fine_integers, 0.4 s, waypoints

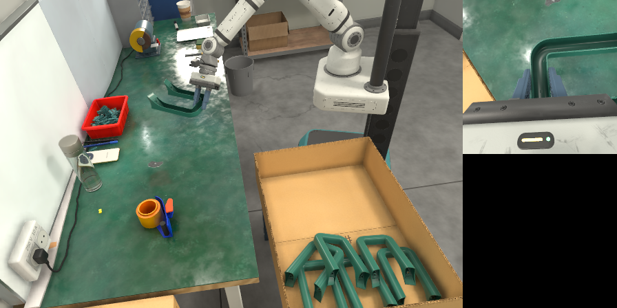R 580 467 416, 15 64 -76, 98 -21 2, 28. Camera 92 1468 1143, 27 -69 -67, -96 -27 -11
58041,46691,41613,-20157,-16494,-7697,2837

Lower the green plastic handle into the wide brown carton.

43504,50794,41621,-21107,-16280,-7609,2279
